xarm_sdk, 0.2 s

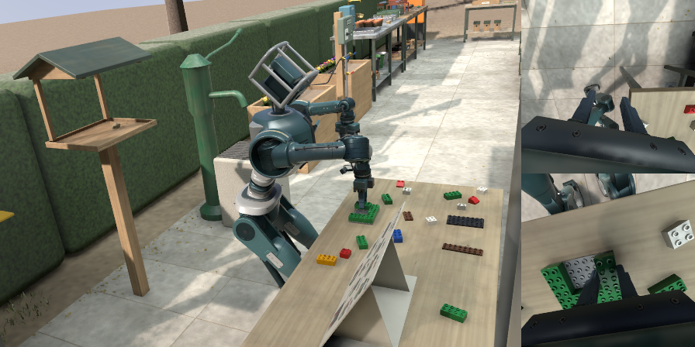R 345 9 35, 0 0 -100, 14 99 0, 31. L 232 426 133, -1 0 -100, 91 -42 -1, 45. Base. Camera 538 -1749 917, -31 87 -38, 95 29 -10
right.set_servo_cartesian([344.9, 8.5, 35.1, 179.8, 0.2, 171.7])
right.set_gripper_position(236)
left.set_servo_cartesian([232.3, 425.9, 133.0, -179.5, 0.5, 65.4])
left.set_gripper_position(346)
base.move(0.0, 0.0, 0.0)

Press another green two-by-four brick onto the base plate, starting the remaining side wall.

right.set_servo_cartesian([345.0, 8.3, 34.2, 179.8, 0.2, 171.7])
right.set_gripper_position(1)
left.set_servo_cartesian([232.3, 425.8, 132.7, -179.5, 0.5, 65.4])
base.move(0.0, 0.1, 0.0)
